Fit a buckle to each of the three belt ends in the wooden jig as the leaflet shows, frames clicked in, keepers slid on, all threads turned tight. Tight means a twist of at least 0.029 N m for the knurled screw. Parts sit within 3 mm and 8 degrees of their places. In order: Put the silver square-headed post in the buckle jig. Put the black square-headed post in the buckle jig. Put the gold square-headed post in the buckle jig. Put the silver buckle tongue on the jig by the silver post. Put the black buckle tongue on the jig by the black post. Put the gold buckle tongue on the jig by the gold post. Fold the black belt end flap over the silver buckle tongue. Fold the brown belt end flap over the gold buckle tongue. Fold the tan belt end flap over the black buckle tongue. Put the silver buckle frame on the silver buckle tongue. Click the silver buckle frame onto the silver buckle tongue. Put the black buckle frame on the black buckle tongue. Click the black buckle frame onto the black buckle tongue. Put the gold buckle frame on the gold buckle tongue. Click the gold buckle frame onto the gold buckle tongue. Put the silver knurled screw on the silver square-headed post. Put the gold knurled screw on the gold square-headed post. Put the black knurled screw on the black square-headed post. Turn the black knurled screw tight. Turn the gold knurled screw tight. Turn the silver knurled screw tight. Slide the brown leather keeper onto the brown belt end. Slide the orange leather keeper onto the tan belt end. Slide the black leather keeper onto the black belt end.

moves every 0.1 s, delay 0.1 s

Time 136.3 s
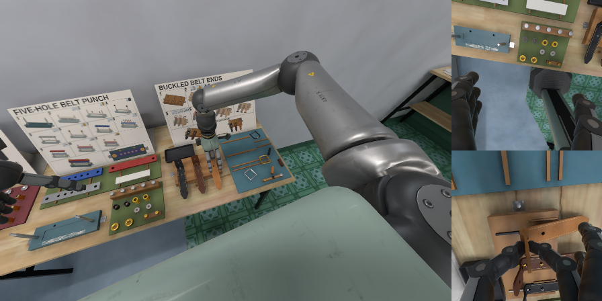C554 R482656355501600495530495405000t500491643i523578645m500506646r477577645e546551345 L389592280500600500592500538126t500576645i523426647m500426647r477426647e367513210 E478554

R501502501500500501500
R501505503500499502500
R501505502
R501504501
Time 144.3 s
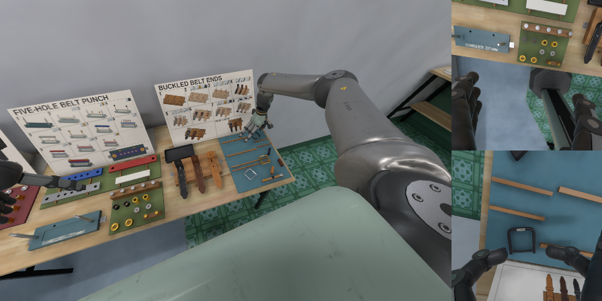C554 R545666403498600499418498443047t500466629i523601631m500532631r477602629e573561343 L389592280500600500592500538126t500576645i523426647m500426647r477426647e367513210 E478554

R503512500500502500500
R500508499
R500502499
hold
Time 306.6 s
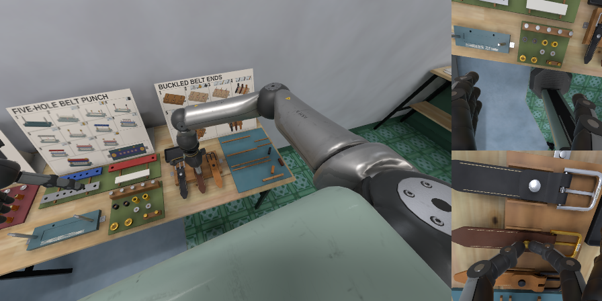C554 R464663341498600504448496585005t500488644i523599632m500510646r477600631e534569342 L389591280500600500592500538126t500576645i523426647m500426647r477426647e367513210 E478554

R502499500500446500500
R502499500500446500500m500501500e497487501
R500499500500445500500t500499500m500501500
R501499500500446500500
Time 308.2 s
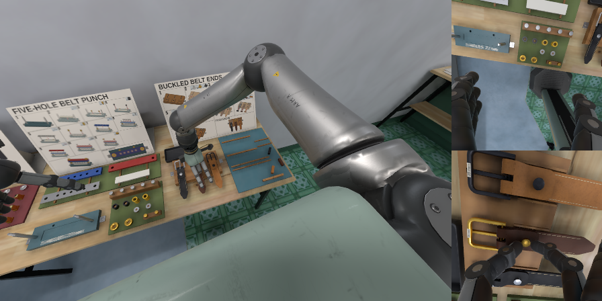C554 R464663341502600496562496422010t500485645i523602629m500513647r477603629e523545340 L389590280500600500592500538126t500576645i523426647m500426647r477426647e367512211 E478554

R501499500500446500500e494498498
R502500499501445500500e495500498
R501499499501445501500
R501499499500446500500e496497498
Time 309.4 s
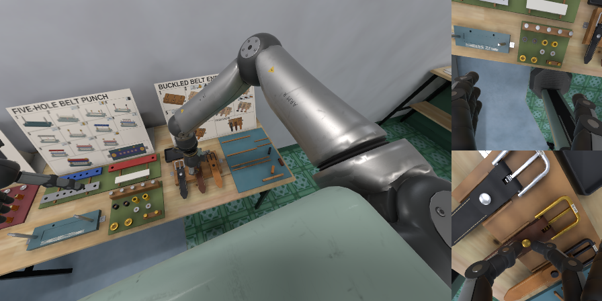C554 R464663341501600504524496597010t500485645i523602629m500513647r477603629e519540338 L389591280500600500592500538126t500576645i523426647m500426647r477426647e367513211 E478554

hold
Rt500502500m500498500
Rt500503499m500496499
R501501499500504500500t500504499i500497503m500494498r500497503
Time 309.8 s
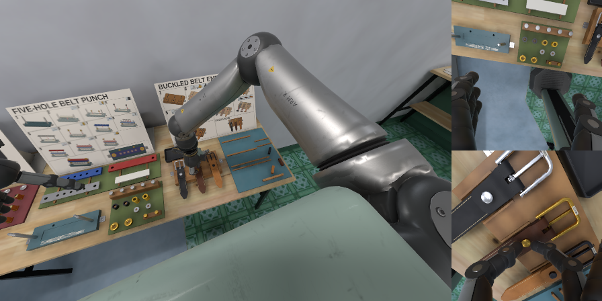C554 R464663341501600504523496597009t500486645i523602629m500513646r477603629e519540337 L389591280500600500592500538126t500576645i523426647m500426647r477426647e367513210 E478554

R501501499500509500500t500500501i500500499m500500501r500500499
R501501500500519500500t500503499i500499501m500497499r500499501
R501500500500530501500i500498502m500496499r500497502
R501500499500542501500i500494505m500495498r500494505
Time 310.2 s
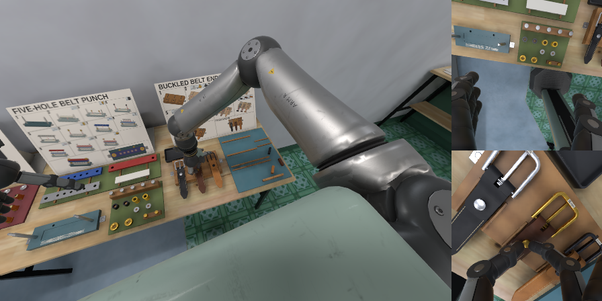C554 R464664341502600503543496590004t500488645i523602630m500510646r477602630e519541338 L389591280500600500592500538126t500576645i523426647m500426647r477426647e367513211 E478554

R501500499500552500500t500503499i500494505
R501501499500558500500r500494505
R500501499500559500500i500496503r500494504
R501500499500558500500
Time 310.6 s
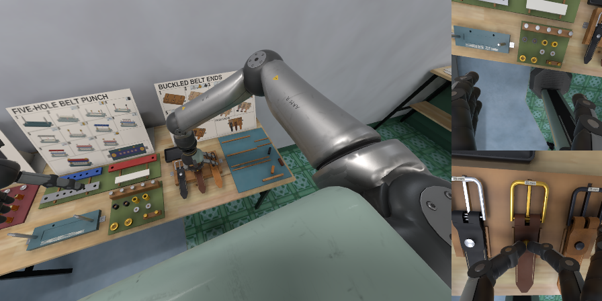C554 R464664341503600501595497532000t500490644i523596635m500508645r477595636e523548340 L389591280500600500592500538126t500576645i523426647m500426647r477426647e367513211 E478554

R501500499500558500500
R500501499500559500500i500498501r500497502
R501501499500559500500i500498501
R501501499500557500500i500498501
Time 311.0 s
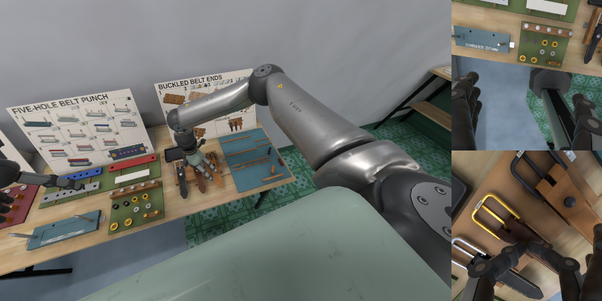C554 R464664341503600498585496448000t500491644i523592637m500508645r477590639e527557342 L389591280500600500592500538126t500576645i523426647m500426647r477426647e367513211 E478554

R501501499500558501500i500497502
R500500499500559501500
R501501499500558500500e508514500
R501501499500557500500
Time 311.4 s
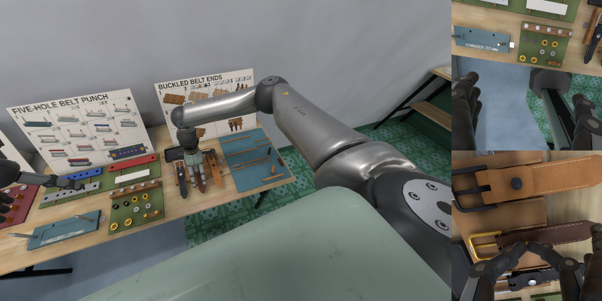C554 R464664341499600496514496401000t500491644i523590639m500508645r477589640e532564342 L389591280500600500592500538126t500576645i523426647m500426647r477426647e367513211 E478554

R501501499500558500500e506506500
R501501499500559500500
R500500498500558501500e506508500
R501500498500556501500e505507500
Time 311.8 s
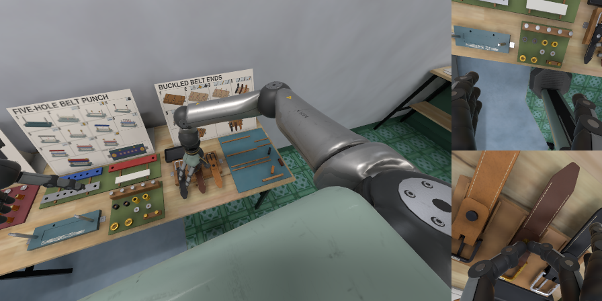C554 R464664341497600498433496426000t500490644i523589639m500507645r477589640e535568343 L389591280500600500592500538126t500576645i523426647m500426647r477426647e367513211 E478554

R501501499499556500500m500498500r500501499e501502500
R501501499499556500500i500501499m500499500
R501500498500555500500e499502499
R501501498500555500500t500500501i500502499r500502499e497500499
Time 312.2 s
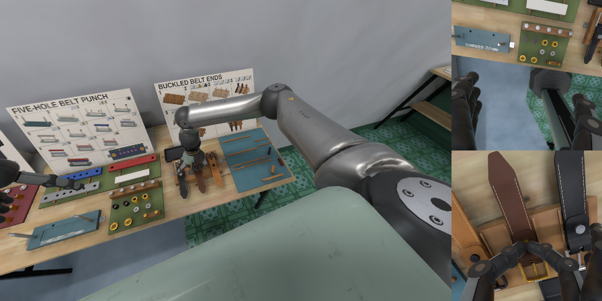C554 R464663341495600500400495501000t500490644i523589639m500507645r477589639e537570343 L389590280500600500592500538126t500576645i523426647m500426647r477426647e367513211 E478554

R500501499500555500500t500499501i500503498m500501500r500503498e493498499
R501501499500556500500i500504497r500504497e493498499
R501502499500557500500i500504497r500505497e493498499
R501502499500541501500t500498501i500505496m500501501r500505497
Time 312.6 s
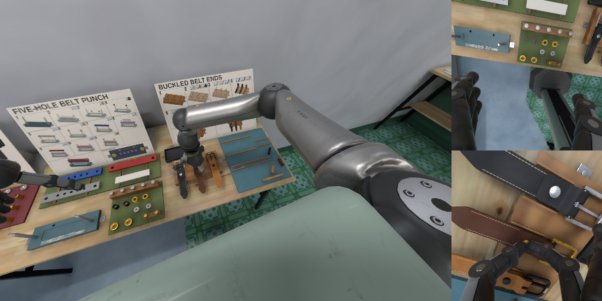C554 R464664341497600503434496575000t500491644i523592637m500508645r477592637e535569342 L389591280500600500592500538126t500576645i523426647m500426647r477426647e367513211 E478554

R501502499500517501500i500505497r500504497
R501502499500503500500i500504497r500502498
Rr500503497
Ri500501499r500503498
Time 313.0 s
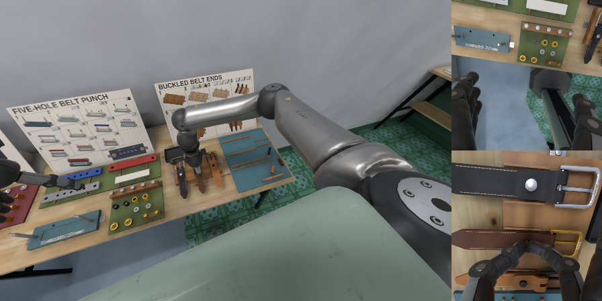C554 R464664341498600504456495590000t500491644i523598633m500508646r477597634e534569342 L389591280500600500592500538126t500576645i523426647m500426647r477426647e367513211 E478554

R501500499t500497501i500504497m500502501r500502498
R501499499t500495501i500504497m500503501r500502498
R501498499500484500500t500494501i500504497m500505501r500502498
R501498499500462500500i500504496r500502498e501488502
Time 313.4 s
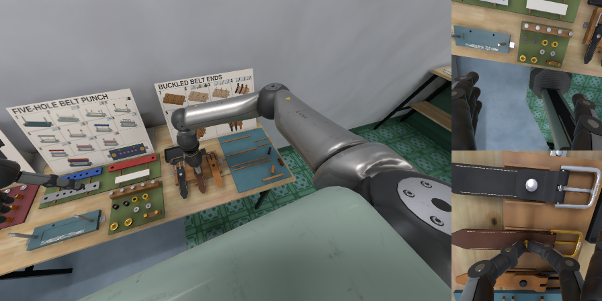C554 R464664341498600504453496588003t500489644i523599632m500509646r477597634e534569342 L389591280500600500592500538126t500576645i523426647m500426647r477426647e367513211 E478554

R501499500500448500500i500503497r500505495
R502499500500445500500i500504497r500503498
R501499499500446501500i500503498r500505496
R501499500500445501500i500503497e497486501
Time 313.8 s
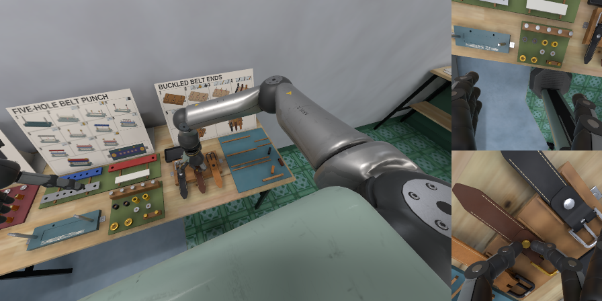C554 R464664341496600502405495532010t500485645i523601631m500513647r477599633e535565343 L389591280500600500592500538126t500576645i523426647m500426647r477426647e367513211 E478554

R501499500500446500500
R501499500500446500500
R502499500500445500500i500503497e492484499
R502499500500446500500
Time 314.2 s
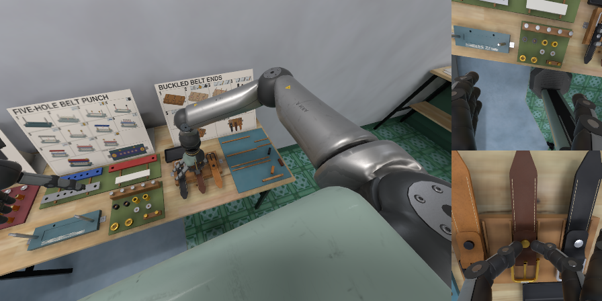C554 R464664341496600498412495452010t500485645i523600632m500513647r477601630e533559343 L389591280500600500592500538126t500576645i523426647m500426647r477426647e367513211 E478554

R501499499500446500500
R501499500500446500500e487486497
R501499500500446500500
R501499499500446501500e486484495
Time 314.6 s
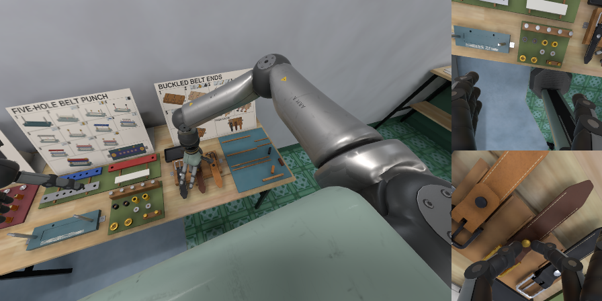C554 R464663341498600496475496403010t500485645i523600631m500513647r477601630e529551342 L389590280500600500592500538126t500576645i523426647m500426647r477426647e367512210 E478554

R501499499500445501500
R502499500500445500500e487490495
R501499500500445500500e490500496
R501500499500446500500e492500497
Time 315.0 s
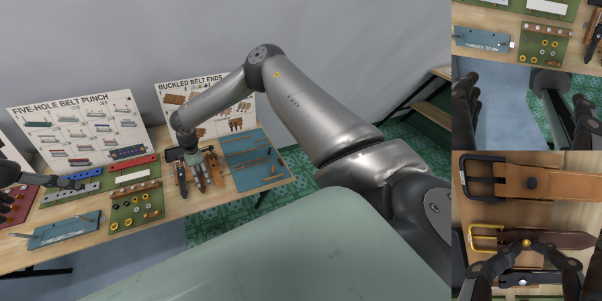C554 R464664341501600496554496416010t500485645i523600631m500513647r477601630e523546340 L389591280500600500592500538126t500576645i523426647m500426647r477426647e367513211 E478554

R501500499500446500500e494501498
R501499500501446500500
R502499499500446500500e494496497
R501499499500446500500e496498498
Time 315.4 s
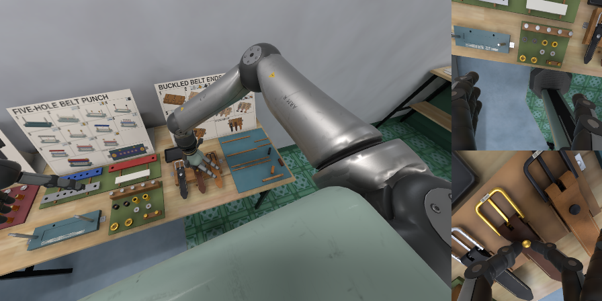C554 R464664341504600499598496482010t500485645i523600631m500513647r477601630e520545339 L389591280500600500592500538126t500576645i523426647m500426647r477426647e367513211 E478554

R501499499500445500500e498499499
R501499499500445500500e501503501
R502500499500446500500
R502500499500446500500e501497500
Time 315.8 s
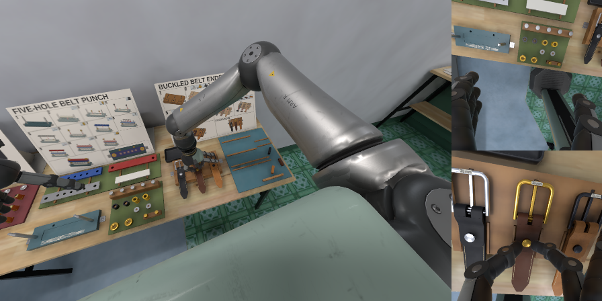C554 R464664341503600502580496559010t500485645i523600631m500513647r477601630e520544339 L389591280500600500592500538126t500576645i523426647m500426647r477426647e367513211 E478554

R501499499500452500500
R501499499500462500500
R501498500500476501500
R502499500500490500500
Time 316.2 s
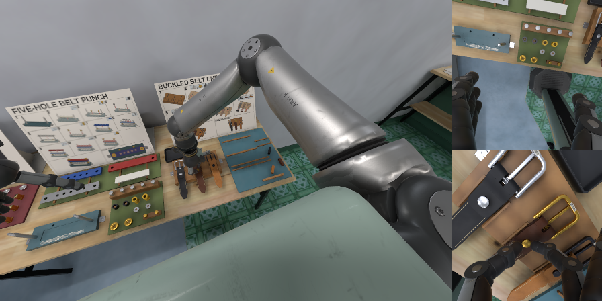C554 R464663341501600504527496596010t500485645i523600631m500513647r477601630e519541338 L389590280500600500592500538126t500576645i523426647m500426647r477426647e367513210 E478554

R501499500500498500500
hold
Ri500502498m500499500
hold
Rt500503499i500501499m500494498r500500499
R502501500500503500500t500502500i500503497m500498500r500501499
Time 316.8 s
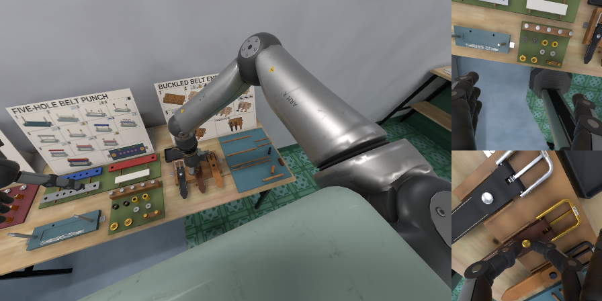C554 R464663341501600504523496597010t500485645i523600632m500513647r477601630e519540338 L389590280500600500592500538126t500576645i523426647m500426647r477426647e367513211 E478554

R502502500500508500500i500503497m500497499
R501502499500516500500t500499501m500501501r500503497
R501501499500526500500t500499500
R501501499500538501500t500503499i500503498m500496499r500502498
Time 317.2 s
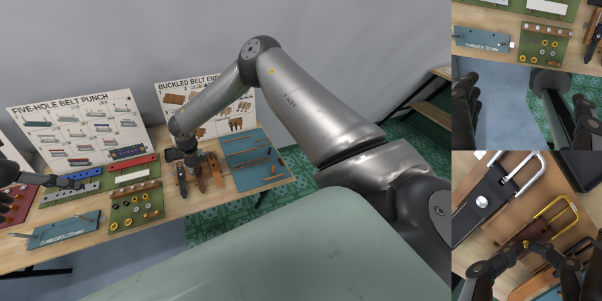C554 R464664341501600504536496593005t500487645i523599632m500510646r477600632e519542338 L389590280500600500592500538126t500576645i523426647m500426647r477426647e367513211 E478554

R501502500500550501500t500505498i500500499m500492497r500499501
R501502499500557500500i500498502r500498502
R501502499499559500500i500495504r500497502
R501502498499558500500i500494505r500497502
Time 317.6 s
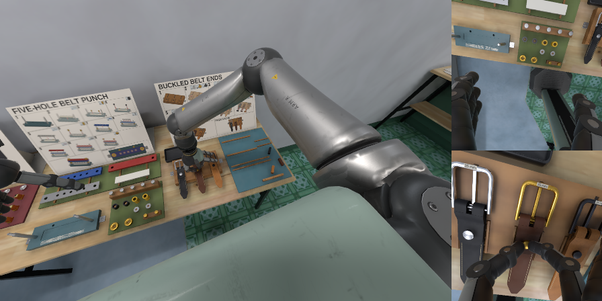C554 R464664341503600502587496549003t500488644i523599632m500509646r477598633e522548340 L389590280500600500592500538126t500576645i523426647m500426647r477426647e367513211 E478554

R501502498500559500500i500496503r500497502
R500502498500559500500r500495503
R500503498500558500500r500494504
R500503498499559500500
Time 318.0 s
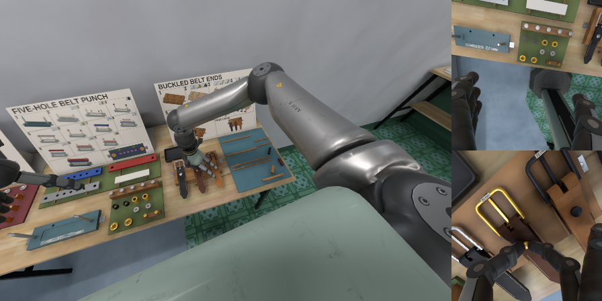C554 R464664341503600498593497464003t500489644i523592638m500509646r477594636e526557342 L389590280500600500592500538126t500576645i523426647m500426647r477426647e367513211 E478554

R500503498499559500500i500502498r500495503
R500503498500558500500e508516500
R500503499500559500500
R500503499500558500500
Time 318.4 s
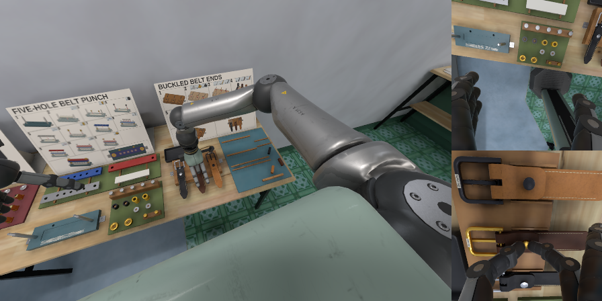C554 R464664341501600496531496405002t500489644i523590639m500509645r477588640e531564342 L389591280500600500592500538126t500576645i523426647m500426647r477426647e367513211 E478554

R500503499500558500500e508515499
R500503499500559501500e506505501
R500503499500558500500
R500504499500558500500
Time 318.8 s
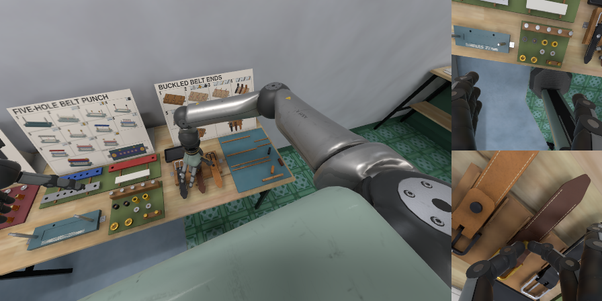C554 R464664341497600497447495415002t500488644i523589640m500508645r477587640e535568343 L389591281500600500592500538126t500576645i523426647m500426647r477426647e367513211 E478554

R501504499500557500500e504511498
R501504499500556500500e501503499
R501504499500555500500t500505498i500504497m500493497r500497502e499498500
R501504499500555500500i500502498m500491497r500495503e498502499
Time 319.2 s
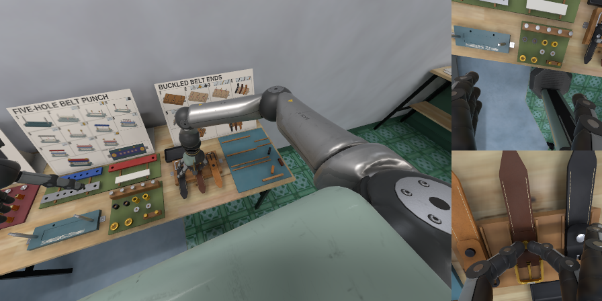C554 R464664341495600500401495485002t500488644i523589640m500508645r477587640e536571342 L389591281500600500592500538126t500576645i523426647m500426647r477426647e367513211 E478554

R501504499500555500500i500501499r500493503e495500499
R502504499500556500500e496500499
R502505499500556500500i500502499m500493497r500495502e494498499
R503505499500547500500e496500499
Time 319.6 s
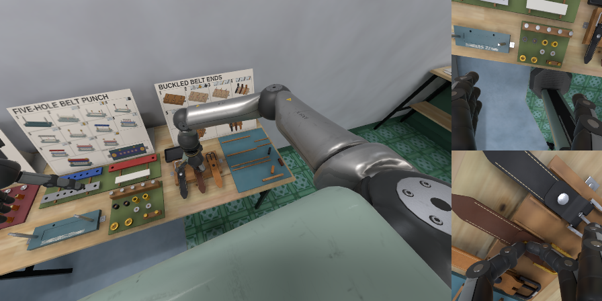C554 R464664341496600503422495562000t500490643i523586642m500506645r477581643e535570342 L389591281500600500592500538126t500576645i523426647m500426647r477426647e367513211 E478554

R503505498500527500500
hold
hold
hold
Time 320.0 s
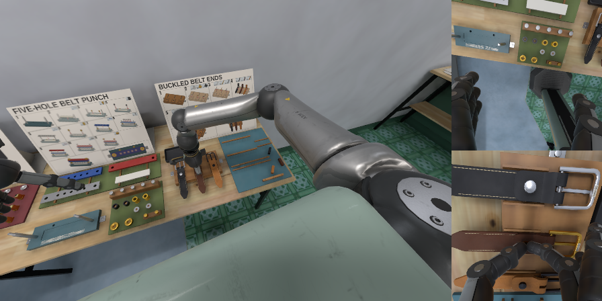C554 R464664341497600504456495590000t500491642i523588640m500507645r477578644e534570342 L389591281500600500592500538126t500576645i523426647m500426647r477426647e367513211 E478554

R503501498i500501499r500501500
R503497499499497500500t500499501i500504497m500497499r500508496e496491501
R502497499499479500500t500495502i500511491m500503501r500515492e496483502
R502498498500458500500t500494503m500506502r500519489
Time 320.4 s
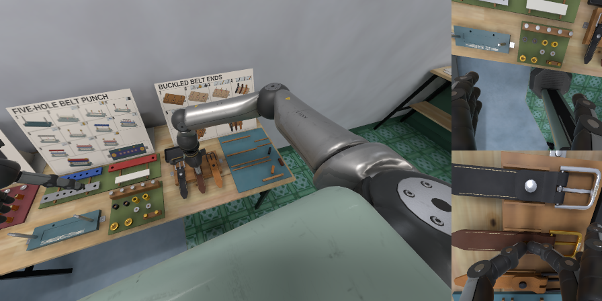C554 R464664341498600504455496589000t500491642i523588641m500507645r477580644e534568342 L389591280500600500592500538126t500576645i523426647m500426647r477426647e367513211 E478554

R502499498501448500500i500511491r500516489e500484502
R502499500500447500500i500507494r500511491
R501498500500448500500
R501499500500447501500t500499500r500504497
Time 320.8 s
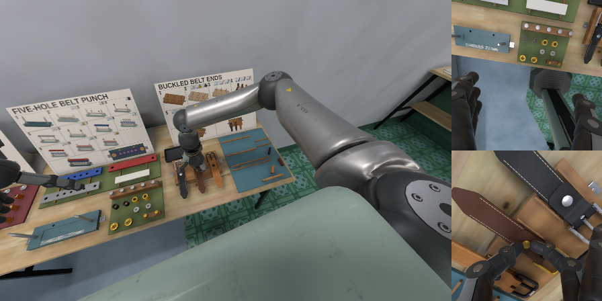C554 R464663341496600502408495539008t500486645i523595636m500512647r477599632e534561343 L389590280500600500592500538126t500576645i523426647m500426647r477426647e367513211 E478554

R502500500500447500500
R502499500500447500500
R501499499500447500500
R501499500500447500500
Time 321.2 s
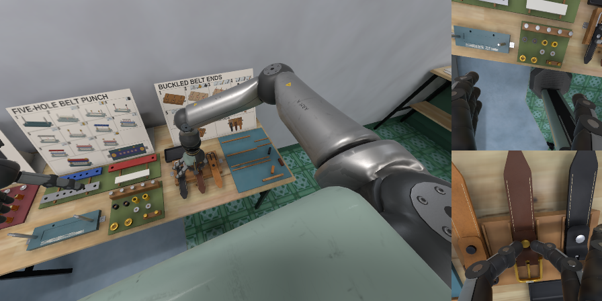C554 R464663341495600499408495462009t500486645i523595636m500513647r477603629e532556343 L389591280500600500592500538126t500576645i523426647m500426647r477426647e367513210 E478554

R501499500500448500500e488485498
R501499500500449500500
R501499500500456500500
R501500500500466501500
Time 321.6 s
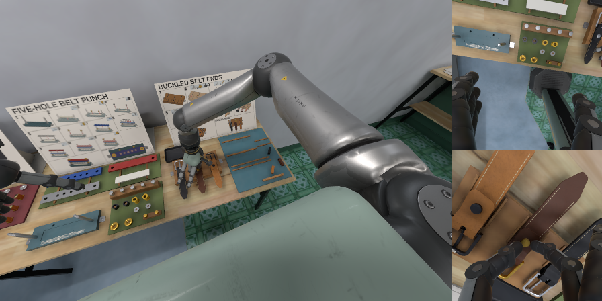C554 R464663341498600496462496408010t500485645i523595636m500513647r477603629e528550342 L389591280500600500592500538126t500576645i523426647m500426647r477426647e367513210 E478554

R502499500500481501500
R502499499500494500500
hold
R501500499
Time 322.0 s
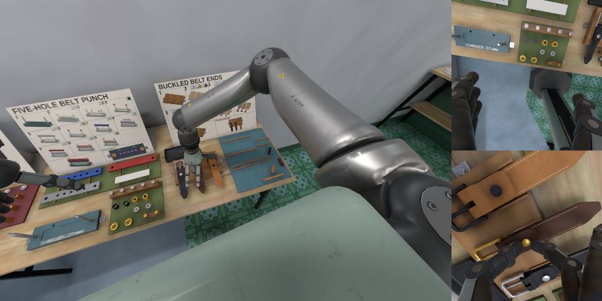C554 R464663341498600496493496400010t500485645i523595636m500513647r477603629e526548341 L389591280500600500592500538126t500576645i523426647m500426647r477426647e367513210 E478554

hold
hold
R502499500500500500500t500501500i500508493m500499500
R502500500500500499500t500504499i500507494m500494498r500499501
R502504500500503499500t500501500i500507494m500498500r500499500
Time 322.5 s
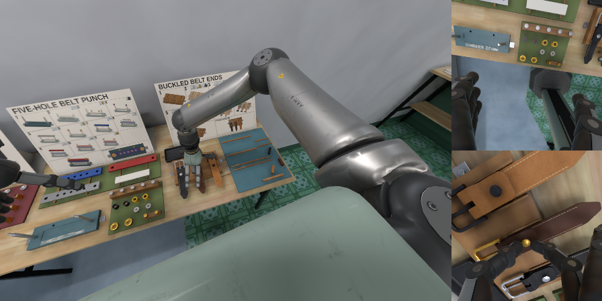C554 R465663341499600496493496400009t500486645i523597634m500512647r477603629e526548341 L389591280500600500592500538126t500576645i523426647m500426647r477426647e367513210 E478554

R501507500500508500500t500502499m500497499
R501506500500519500500t500504499i500502498m500494498r500499501e501509501
R502505499500529500500i500499501m500493497r500498502e504510502
R502505499500540500500i500497503r500497502e508515503
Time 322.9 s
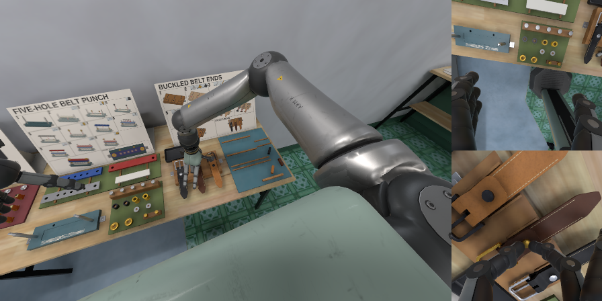C554 R464664342499600496473496404003t500489644i523599632m500510645r477599633e526550342 L389591281500600500592500538126t500576645i523426647m500426647r477426647e367513211 E478554

R502505499500548500500i500497502r500496503e509517503
R502505499500551500500i500497502
R503506499500551500500t500503499i500497502m500494499r500494504
R503506498500552500500t500504498i500493505m500493498r500493505
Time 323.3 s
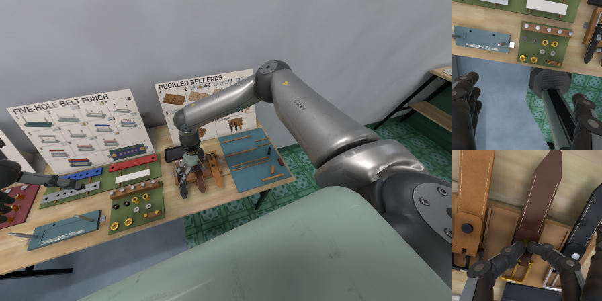C554 R464665342496600498418496443000t500489644i523595635m500508644r477595635e530555343 L389591281500600500592500538126t500576645i523426647m500426647r477426647e367513211 E478554

R503506498500552499500
R503506497500552499500i500493504m500493498r500493504e503516499
R502506498500552500500i500494504r500494503e502514499
R502506498500552500500
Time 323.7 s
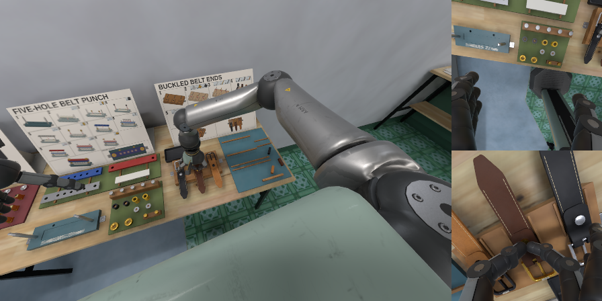C554 R464664342496600501401496516000t500491642i523588640m500507644r477587641e533561343 L389591281500600500592500538126t500576645i523426647m500426647r477426647e367513211 E478554

R502506497500552500500i500494503r500494503
R501506497500551500500i500497501r500494503
R501507497500548500500
R501507497500531500500i500497501r500496502e496510497
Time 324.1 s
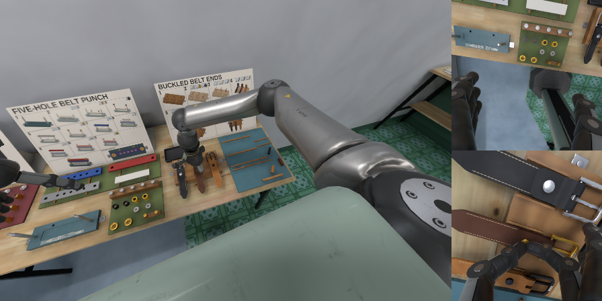C554 R464664342498600504440496580000t500491642i523582643m500507644r477580644e534567343 L389590281500600500592500538126t500576645i523426647m500426647r477426647e367513211 E478554

hold
Ri500495502
hold
R500505497i500498501
R500498497t500500501i500506497m500497499r500506497
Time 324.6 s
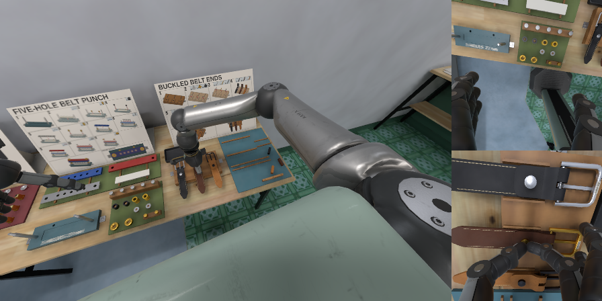C554 R464664342499600504455496589000t500492642i523578645m500507644r477578645e533569342 L389591281500600500592500538126t500576645i523426647m500426647r477426647e367513211 E478554

R500491497500497501500t500496502i500514492m500502501r500514492e498488502
R500489498500478501500t500494503i500519489m500506502r500518490e497479503
R500491499500457500500r500520486e497480502
R500496498499448500500i500511492r500513490e497484501
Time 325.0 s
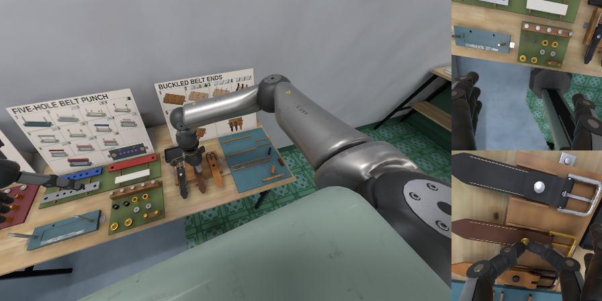C554 R464661341498600504436496577004t500488644i523593637m500510646r477592638e533564343 L389591280500600500592500538126t500576645i523426647m500426647r477426647e367513210 E478554

R498499498499445500500i500508494r500508493e494487500
R496499499499445500500
R494499498499446501500t500499500
R493499497499446501500
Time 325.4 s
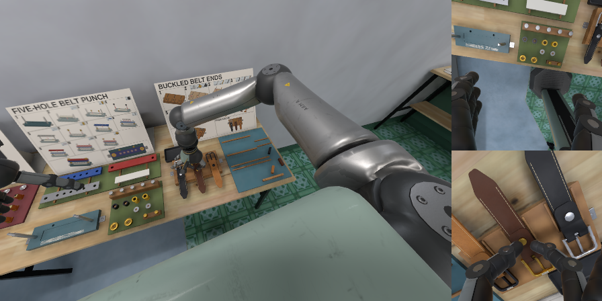C554 R462660340496600500400496506009t500486645i523602630m500513646r477602629e531557343 L389590280500600500592500538126t500576645i523426647m500426647r477426647e367513210 E478554

R492499497500445500500
R491499497500446500500
R490499497500446500500
R490500497500445501500e478487491
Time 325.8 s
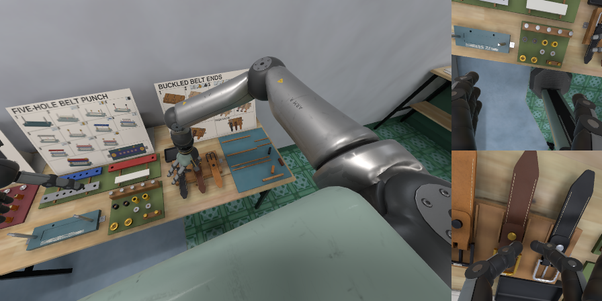C554 R458660339497600497428496431010t500485645i523602629m500513646r477603629e526552341 L389590280500600500592500538126t500576645i523426647m500426647r477426647e367513210 E478554

R490500496499445501500e475484489
R490499496499446500500
R489499496500446500500
R490499496500445501500e480494489
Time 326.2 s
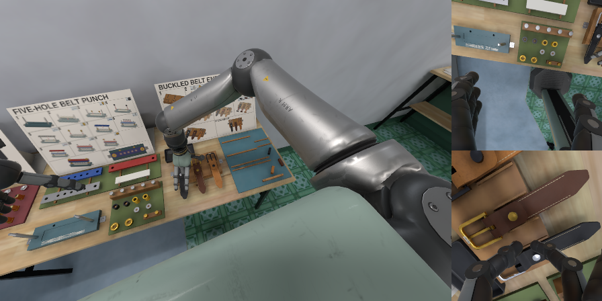C554 R453661338500600495502495400010t500485645i523602629m500513646r477603629e516547337 L389591280500600500592500538126t500576645i523426647m500426647r477426647e367513211 E478554

R490499496500445501500e484502491
R491499497500446500500e485506492
R492499497500446500500e487505493
R493499496500445500500e489505494
